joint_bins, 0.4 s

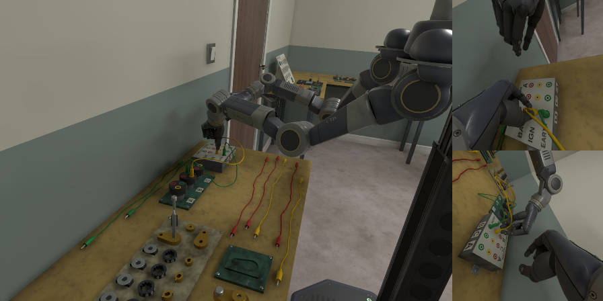R joints 42 48 -42 66 84 -67 -95, 641 -216 958, 57 19 -80, 14 94 32, 8, tips 15 30 125, 15 63 126, 6 44 74, -10 41 66, -21 39 59. L joints -18 59 -9 34 33 -65 -35, 632 -92 881, -7 -5 -100, -58 82 0, 0, tips 14 -39 125, 16 -56 125, 6 -45 64, -10 -42 57, -22 -41 52. Torso joints 601. Base. Camera 268 914 1333, 28 -87 -40, -94 -33 6

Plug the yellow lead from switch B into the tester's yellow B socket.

129 127 128 130 128 128 129 21 128 128 128 128 128 128 128 128 128 128 128 128 128 128 128 128 129 128 131 128 126 130 0 128 128 128 128 128 128 128 128 128 128 128 128 128 128 128 128 128 128 128
